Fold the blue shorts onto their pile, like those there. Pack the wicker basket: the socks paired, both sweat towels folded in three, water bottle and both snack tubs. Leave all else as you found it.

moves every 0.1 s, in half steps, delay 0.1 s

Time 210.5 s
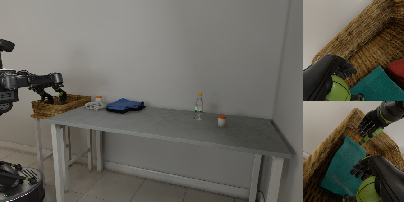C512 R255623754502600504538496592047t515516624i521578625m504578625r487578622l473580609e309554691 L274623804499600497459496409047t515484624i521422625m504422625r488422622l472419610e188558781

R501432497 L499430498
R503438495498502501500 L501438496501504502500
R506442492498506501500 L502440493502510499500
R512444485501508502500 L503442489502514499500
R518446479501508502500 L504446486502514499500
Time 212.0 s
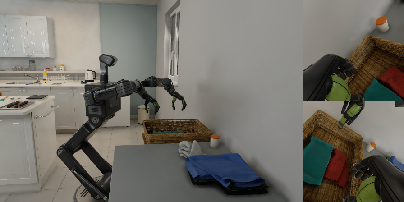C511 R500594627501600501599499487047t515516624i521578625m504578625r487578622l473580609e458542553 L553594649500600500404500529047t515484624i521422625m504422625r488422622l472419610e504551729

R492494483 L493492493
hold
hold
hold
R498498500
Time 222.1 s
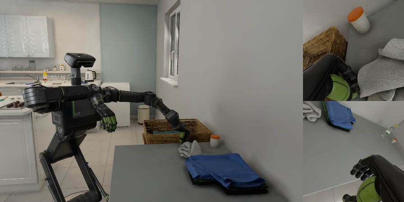C511 R444593524500600500582500443047t515516624i521578625m504578625r487578622l473580609e374542478 L556637579500600500415499447005t515466625i521449626m504444625r488448622l472443609e498571631

Lt500499500l501505500
Lm500505500r500503500l501505500
Lm500506499l500505500
Lt501489498m500502499l500503500
Lt503473490i499511495m500505496
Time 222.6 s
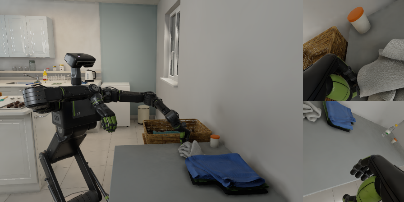C511 R444593524500600500582500443047t515516624i521578625m504578625r487578622l473580609e374542478 L556637579500600500415500447002t515467625i521451625m504450626r488453622l472450609e498571631

Lt505460481i498519491m501509494
Lt506457476i497523488m501512493
Lt506459477
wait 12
L498498502
L498492502
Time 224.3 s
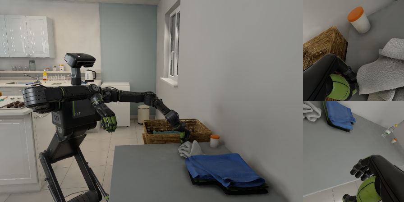C511 R444593524500600500582500443047t515516624i521578625m504578625r487578622l473580609e374542478 L556637579500600500415500447000t515462624i521450626m506449625r488453622l472451609e498571631

L498484502
L496474499
L494466499
L494462497
L496462498
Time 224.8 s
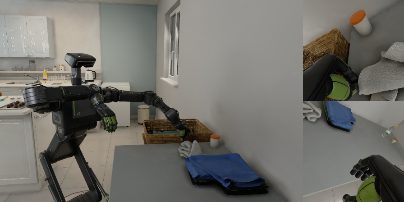C511 R444593524500600500582500443047t515516624i521578625m504578625r487578622l473580609e374542478 L556632579500600500416500447000t515462624i521449626m506449625r488453622l472451609e498568633

L496462498
L494462499e502480502
L494462497e498478502
L494462497
L494464497500500500500
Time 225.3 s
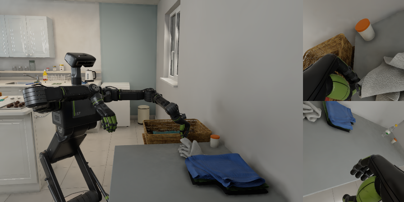C511 R444593524500600500582500443047t515516624i521578625m504578625r487578622l473580609e374542478 L555623578500600500415500447000t515462624i521449626m506449625r488453622l472451609e498564633

L496464498
L496472499
L496478499
L498482500
hold
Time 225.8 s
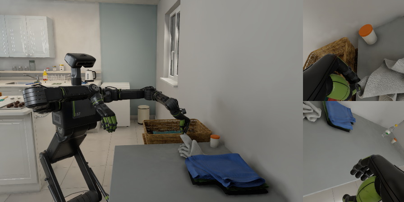C511 R444593524500600500582500443047t515516624i521578625m504578625r487578622l473580609e374542478 L555616578500600500415500447000t515462624i521449626m506449625r488453622l472451609e498561633

hold
hold
hold
L494486497500504498500
L491472495500508498500
L487454492500512498500
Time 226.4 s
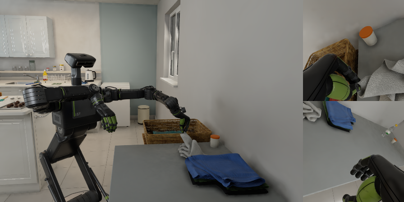C511 R444593524500600500582500443047t515516624i521578625m504578625r487578622l473580609e374542478 L554613577501600500414501449000t515462624i521449626m506449625r488453622l472451609e498560634

L485444490500516498500
L481434488500520498500
L478428485502522496500e497470508
L476426483502522496500e495466507
L476428481501522496500e496470503
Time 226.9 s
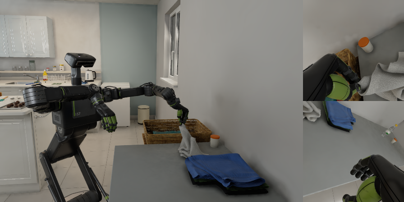C511 R444593524500600500582500443047t515516624i521578625m504578625r487578622l473580609e374542478 L551598574503600501407503463000t516462624i521449626m506449625r488453622l472451609e497555637

L474434481501524496500e495476505
L474436481501524496500
L472440480501526496500i497524488
L470444480499528494500
L468444480497528494500
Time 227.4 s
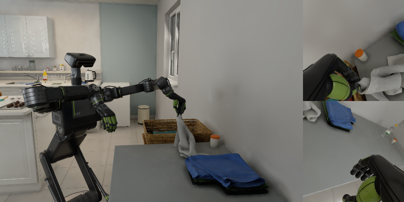C511 R444593524500600500582500443047t515516624i521578625m504578625r487578622l473580609e374542478 L544580568508600500401507488000t516462624i521449626m506449625r488453622l472451609e496548639

L469446478497528494500
L467448478499528492500
L465448475499528492500
L465448475499528494500t505460477e493480505
L465450475499528494500
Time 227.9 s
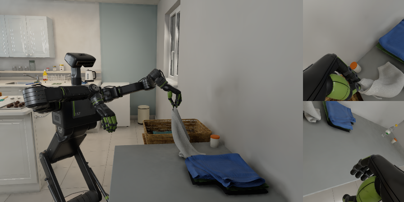C511 R444593524500600500582500443047t515516624i521578625m504578625r487578622l473580609e374542478 L536567562513599496402514514000t516462624i522449626m506449625r488453622l472451609e494544641

L463452475497528494500
L461454473497530494500
L459458473499530492500
L457458470499528492500
L457460470497528494500
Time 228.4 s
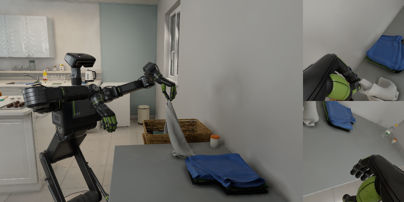C511 R444593524500600500582500443047t515516624i521578625m504578625r487578622l473580609e374542478 L526555555518598490410520539000t516461624i522449626m506449625r488453622l472451609e493540641

L459464471497528494500
L461470473499526494500
L465474475499522494500e497488496
L472480482499518496500
L479486487498512498500
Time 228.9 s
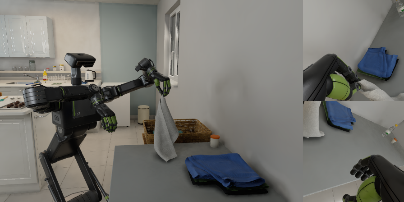C511 R444593524500600500582500443047t515516624i521578625m504578625r487578622l473580609e374542478 L518548548520597485421525556000t516461624i522449626m506449625r488453622l472451609e493538640

L489492494
L494496497500502500500
hold
hold
hold
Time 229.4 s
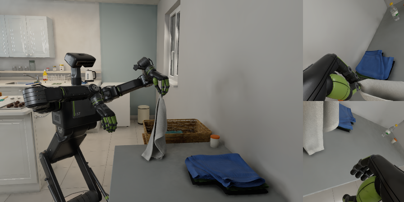C511 R444593524500600500582500443047t515516624i521578625m504578625r487578622l473580609e374542478 L516547546520597484424526559000t516461624i522449626m506449625r488453622l472451609e493538640

R496494499 L498494502
R498482500e500486500 L498482502e500484500
R498468500e500470500 L496466501e500468500
R498454502e500458500 L496452499e500456498
R496446501e498454500 L496446499e499454496
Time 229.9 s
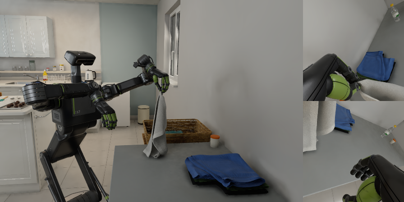C511 R444587524500600500582500443047t515516624i521578625m504578625r487578622l473580609e374536478 L516541547520597484423526559000t516461624i522449626m506449625r488453622l472451609e493532640

R498448500e500456500 L496448499e499456496
R498454500e500458500 L496452501e500458498
R498458500e500458500 L498456502e500458500
R496458501e500460500 L498458500e500458500
R496460501e500462500 L498460500e500460500
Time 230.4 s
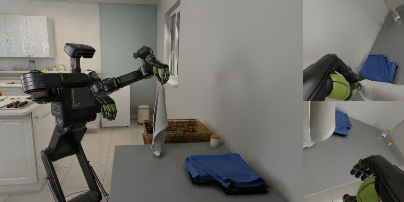C511 R444575524500600500582500443047t515516624i521578625m504578625r487578622l473580609e374526479 L516530547520597484423526559000t516461624i522449626m506449625r488453622l472451609e492522639

R496460499e500462500 L496458501e500462498
R498460500e500462500 L496458501e500462498
R498460500e500464500 L496460499500500498500e500462498
R498464502e502466498 L496464499e502464498
R496472501e502468498 L496472501e504468502
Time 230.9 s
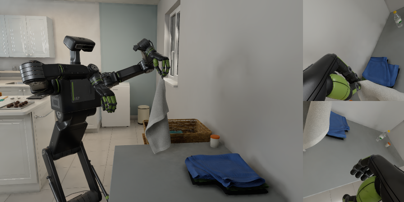C511 R444564524500600500582500443047t515516624i521578625m504578625r487578622l473580609e374514479 L516519546521597484424526559000t516461624i522449626m506449625r488453622l472451609e492510640

L498484502e502480502
hold
hold
hold
hold
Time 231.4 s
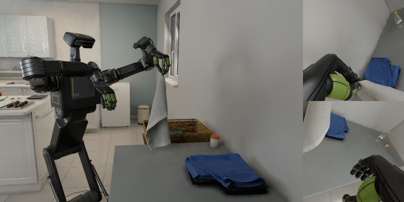C511 R444563524500600500582500443047t515516624i521578625m504578625r487578622l473580609e374512478 L517518547521597484424526559000t516461624i522449626m506449625r488453622l472451609e493508640

R498496500
hold
hold
hold
hold
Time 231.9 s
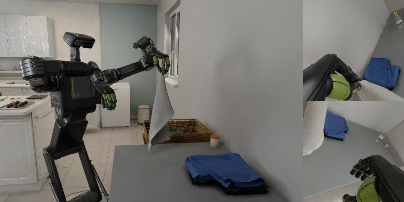C511 R444563524500600500582500443047t515516624i521578625m504578625r487578622l473580609e374512478 L517518547521597484424526559000t516461624i522449626m506449625r488453622l472451609e493508640

hold
hold
hold
hold
hold
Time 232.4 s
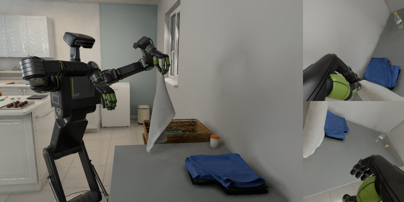C511 R444563524500600500582500443047t515516624i521578625m504578625r487578622l473580609e374512478 L516518547521597484424526559000t516461624i522449626m506449625r488453622l472451609e493508640

hold
hold
hold
hold
hold
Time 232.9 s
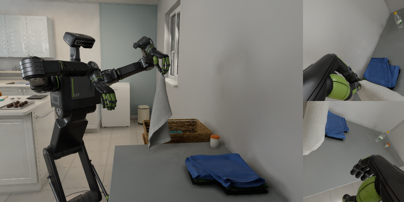C511 R444563524500600500582500443047t515516624i521578625m504578625r487578622l473580609e374512478 L516518547521597484424526559000t516461624i522449626m506449625r488453622l472451609e493508640

hold
hold
hold
hold
hold
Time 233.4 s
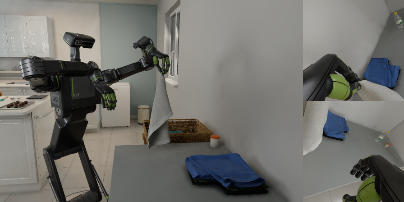C511 R444563524500600500582500443047t515516624i521578625m504578625r487578622l473580609e374512478 L516517547521597484424526559000t516461624i522449626m506449625r488453622l472451609e493508640

hold
hold
hold
hold
hold
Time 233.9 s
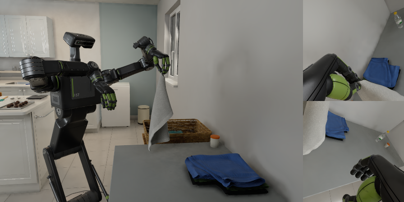C511 R444563524500600500582500443047t515516624i521578625m504578625r487578622l473580609e374512478 L516517547521597484424526559000t516461624i522449626m506449625r488453622l472451609e493508640

hold
hold
hold
hold
hold
